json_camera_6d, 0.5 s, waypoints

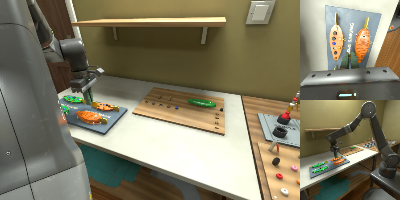R -268 7 650, 4 85 52, -18 52 -84, 7. Base. Camera 421, -3 -85 -53
{"arm": {"position": [-0.268, 0.007, 0.650], "rotation": [0.982, 0.065, -0.176, -0.185, 0.518, -0.835], "gripper": 0.007}, "base": [0.000, 0.000, 0.000]}

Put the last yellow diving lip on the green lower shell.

{"arm": {"position": [-0.387, 0.015, 0.667], "rotation": [0.928, 0.168, -0.334, -0.372, 0.494, -0.786], "gripper": 0.000}, "base": [0.000, 0.000, 0.000]}
